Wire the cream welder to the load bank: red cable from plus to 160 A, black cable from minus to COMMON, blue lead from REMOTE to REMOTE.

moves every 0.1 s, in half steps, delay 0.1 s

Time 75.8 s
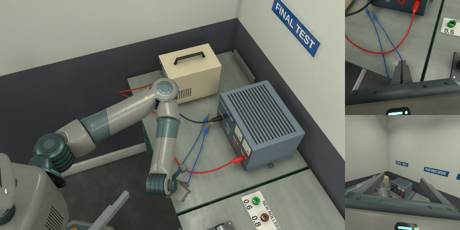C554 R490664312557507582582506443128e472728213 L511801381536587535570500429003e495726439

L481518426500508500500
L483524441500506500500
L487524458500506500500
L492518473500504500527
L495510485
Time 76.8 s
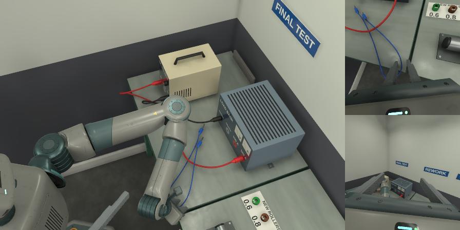C554 R490664312557507582582506443128e472728213 L508806367537587533566500425030e502729425

L500460508e495456506
L505444518500498500506e488432522
L513432545499492501500e472424548
L523430573499488501506e455438578
L534438608497482503500e433458618
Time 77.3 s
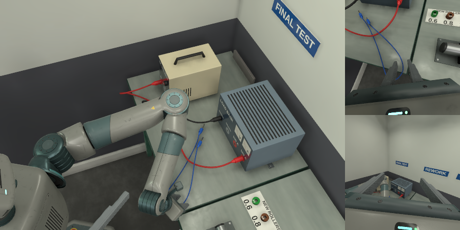C554 R490664311557507582582506443128e472728213 L509799370537587533567500425036e500720428

L544450633499480501505e418476634
L548464649499478501500e407494637
L549476651497476500500e406508623
L547494647497478500500e410516607
L546508640499478501500
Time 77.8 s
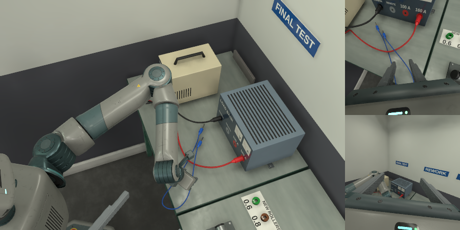C554 R490664312557507582582506443128e472728213 L517789394531588536576500435047e484715452

L543520634499480501500
L542528628499480501500
L538530619500482500500
L534528605500484500500
L525520580500488500500e470510524
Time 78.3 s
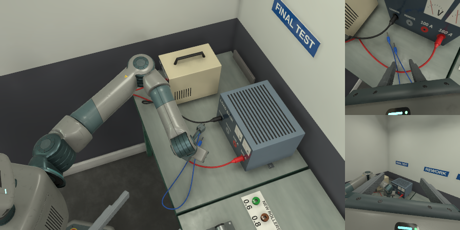C554 R490664312557507582582506443128e472728213 L526793420524589539584500446047e469720468

L517512556499492499500
L510504531
L503500514501498499500
hold
hold
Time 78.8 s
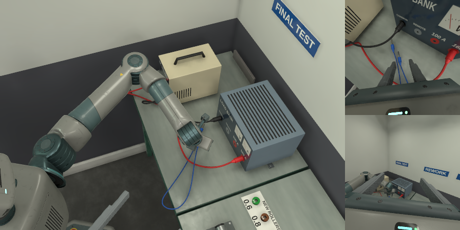C554 R490664312557507582582506443128e472728213 L530796432522589539587500451047e464722472

hold
hold
hold
L496502513500498500475
L497506530
L497514557500494500500
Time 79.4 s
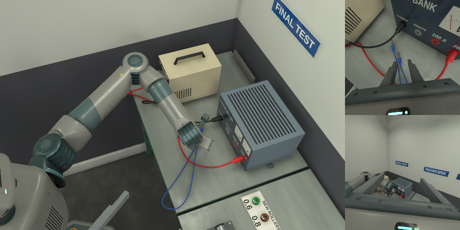C554 R490664312557507582582506443128e472728213 L530797434522589540588500452022e463722473

L498520577501494499500
L498526588501492499500
L500530589
L503538573501496499500
L508542556
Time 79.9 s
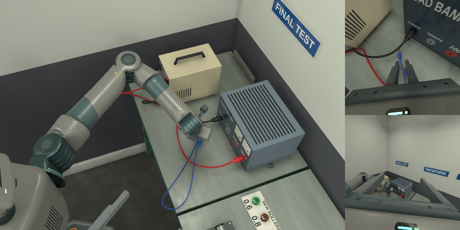C554 R490664312557507582582506443128e472728213 L530802450520589541590500456022e455726478

L507538534
L505524518
L502512507
hold
hold
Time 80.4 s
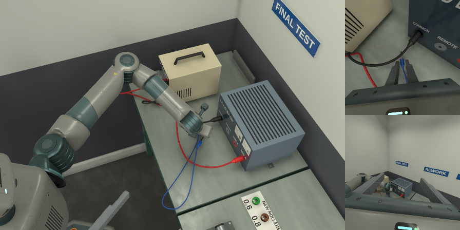C554 R490664312557507582582506443128e472728213 L532808454520589542590500456022e454728479

hold
L499500501500500500478
hold
hold
hold
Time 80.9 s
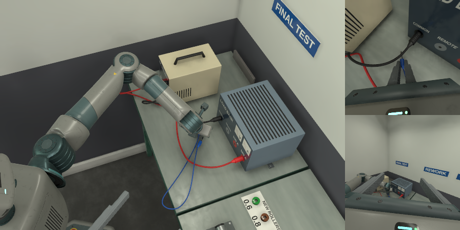C554 R490664312557507582582506443128e472728213 L532808454520589542590500456014e454728479

hold
L499500499
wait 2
L496496496
L494490492
L486482482
L480472471e506490497
L468468455500502500500e507488495
L457466444500504500500e506488497
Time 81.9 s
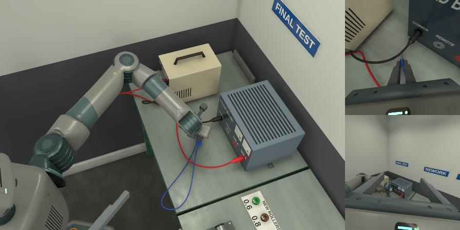C554 R490664312557507582582506443128e472728213 L530805452520589542590500456014e454727479

L445464439500508500500e496486502
L437456442500510500500e488490508
L426440459499516501500
L418426479499520501500
L410424512499528501500
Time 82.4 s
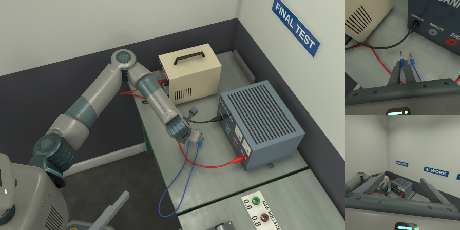C554 R490664312557507582582506443128e472728213 L519797441524589540586500450014e452725480

L404428545499532501500
L397444579499536501500
L393458602499538501500
L392472618500542503500e278586529
L395480626501542501500
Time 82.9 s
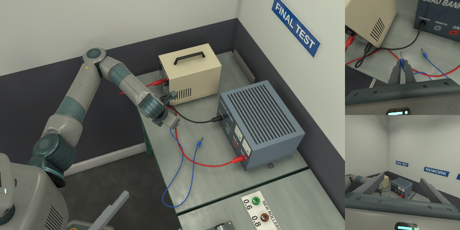C554 R490664312557507582582506443128e472728213 L500785453531589532573499431014e423731490

L401488635501544501500
L407496640501544501500e301580472
L413502643501544501500e326566462
L420510644501542501500e357556458
L431520635503538500500
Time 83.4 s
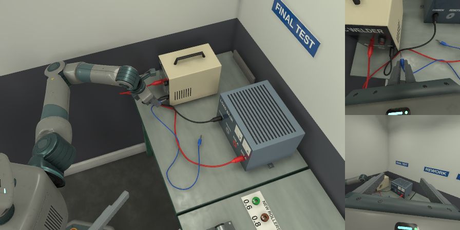C554 R490664312557507582582506443128e472728213 L482784480538590521549499413014e381748489

L443530621503532500500
L462540598503522500500
L482544576503514500500e474518487
L501544550
L514538529500504500500
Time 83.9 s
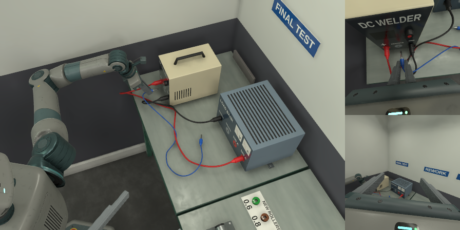C554 R490664312557507582582506443128e472729213 L473791501541590514533500406014e364754483

L516528515
L513518507
hold
hold
L499500499501500499500
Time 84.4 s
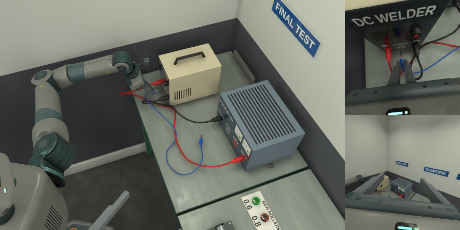C554 R490664312557507582582506443128e472728213 L476796504541590513532500405014e366755483

L499498499
hold
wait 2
L501498499
L504498498500502500500
L510498498500504500500
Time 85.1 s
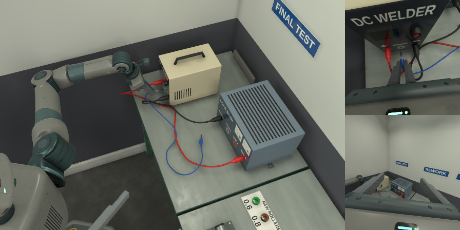C554 R490664312557507582582506443128e472728213 L476797504542590514532500405014e366755483

L513496498500506500500
L513496498
L513496501500504500500
L511498502
L511498502
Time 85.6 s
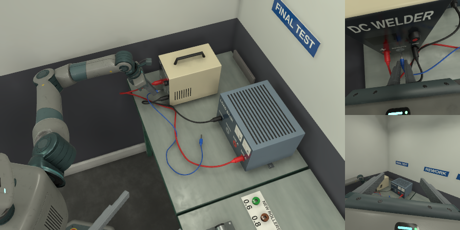C554 R490664312557507582582506443128e472728213 L479797504542590512529500404014e368754484

L511498502
L511496502
L514496502
L516498504e517502505
L516498501e516506504
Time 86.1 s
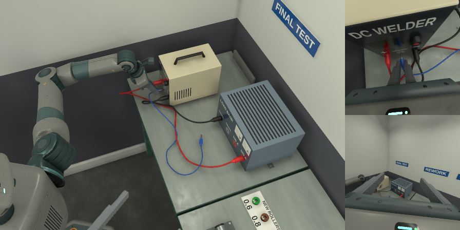C554 R490664312557507582582506443128e472728213 L481796505542590513529500404014e371753485

L514498502
L514498502
L517498502
L517498502
L517498502
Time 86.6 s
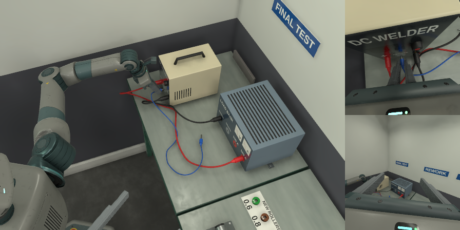C554 R490664312557507582582506443128e472729213 L484797506541590513529500404013e374753486

L517498502
L520498505
L523498505
L524496506
L527496506
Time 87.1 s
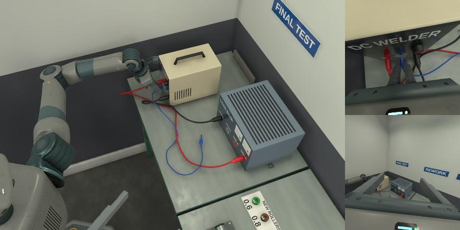C554 R490664312557507582582506443128e472729213 L486797507540591512529500404013e376752487

L523496505
L521496503
hold
L517496502
L513496501
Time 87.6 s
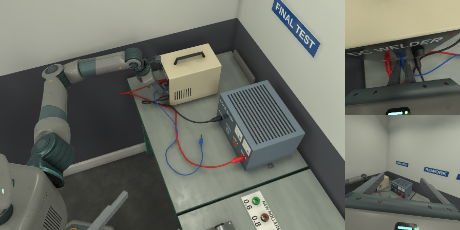C554 R489664312557507582582506443128e472729213 L487797507539591512529500404013e378751487

L506496500
L503496497
L498496496
L494496495
hold
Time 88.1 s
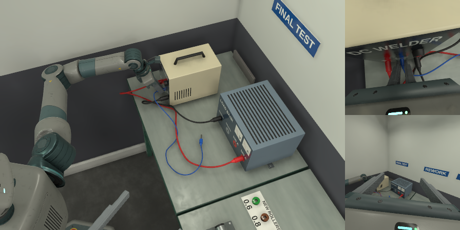C554 R490664312557507582582506443128e472729213 L487797507540591513529500404013e377751487

L494496495
hold
hold
L493490493500502500510
L493484493500502500511e499506499
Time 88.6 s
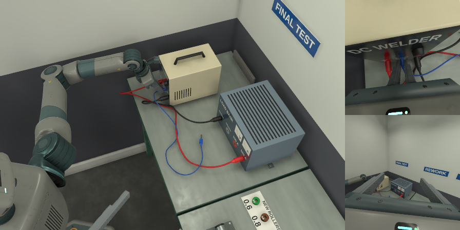C554 R490664312557507582582506443128e472728213 L487797507542590513529500404024e376752487

L488468492e500502500
L488452486500498500500e500502500
L484440467500490500500
L483436441500480500505
L487448407500466500500e513486507
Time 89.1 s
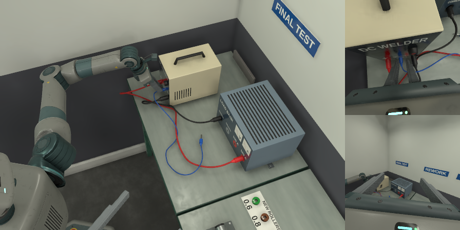C554 R490664312557507582582506443128e472728213 L485789504541590514531500405030e375752486

L496462380500456500504e535482513
L515478365500448500500e570472521
L535490361500442500503e613456528
L564500366500440500500e660436530
L582506372500438500503e698422521
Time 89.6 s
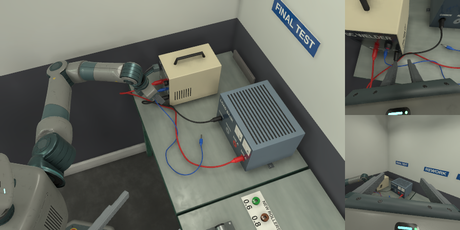C554 R490664312557507582582506443128e472728213 L488784478534590528563500422036e390745490

L598510375499440499500e720410506
L604510378499438499503
L605510377499438499500
L607510378500438500503
L605510377501440499500e728426411
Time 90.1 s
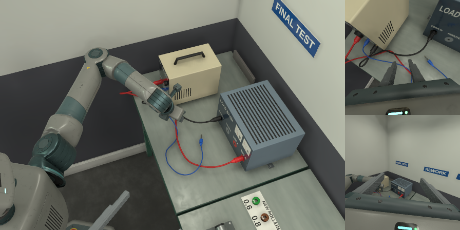C554 R490664312557507582582506443128e472728213 L507786457521590538587500450045e425731490

L605512379501440499500e708434398
L596518390500446497500
L582524407500452497500
R496498499 L559534435500466497500
L538538462500478497503
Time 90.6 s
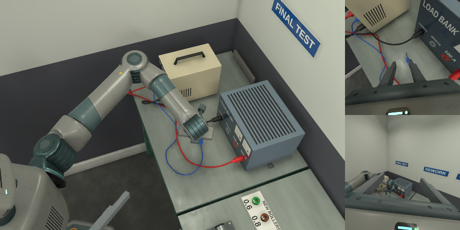C554 R490664312557507582582506443128e472728213 L526790435506590544599501486045e464719471

L521536484499488499500
L507528495
L503516500
hold
L499500499
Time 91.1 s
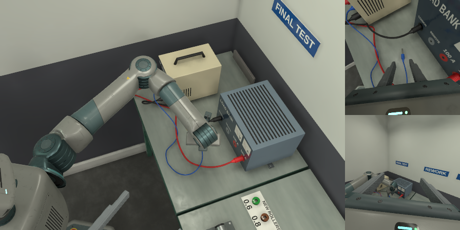C554 R490664312557507582582506443128e472728213 L530796433503590544600500494048e472720465

hold
hold
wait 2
L499504510497502500474
L502514521494504500500
L503528535492506500500
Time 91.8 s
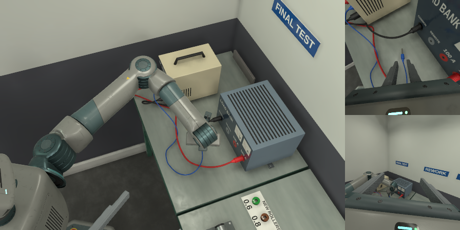C554 R490664312557507582582506443128e472728213 L530797434503590543600500493022e471721467

L503540544489508500500
L503548535
L501550523494504500500
L499540507497504500500
L499526501
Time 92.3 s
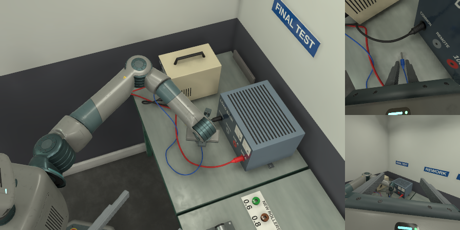C554 R490664312557507582582506443128e472728213 L531806440504592538599500489022e467724470

L499512499
hold
hold
hold
L499500499500500500478
hold
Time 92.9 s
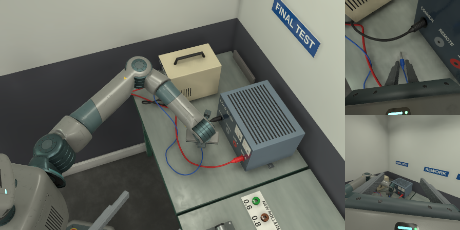C554 R490664312557507582582506443128e472728213 L531808440504593537599500488022e467726470

hold
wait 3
L497490500503502500500
L497478500506504500500
L500458503510514498500e503484497
L503442503511524497500e497476500
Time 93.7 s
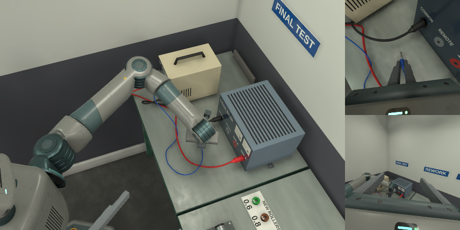C554 R490664312557507582582506443128e472728213 L531807440505592538599500487014e467726470

L507440504514538497500
L513446504513552495500
L517460505511564497500
L521472503508572497500
L523482502506578497500
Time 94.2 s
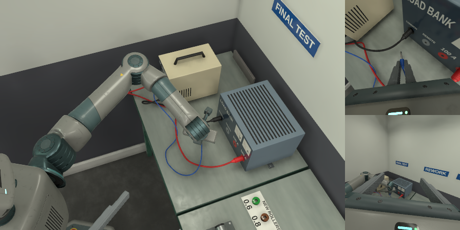C554 R490664312557507582582506443128e472728213 L533798441518589542592500462014e463722473

L524488500504580496500
L523492499504580496500
L523494499503580494500
L526498502503572494500
L527500503503562494500
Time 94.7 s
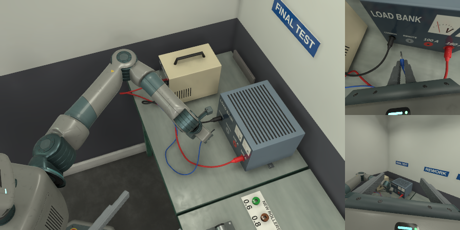C554 R490664312557507582582506443128e472728213 L538796441539587530560500420014e451725480

L531502504501546496500
L533504506501530496500
L529506507501516499500
L520504505e511492494
L510502504
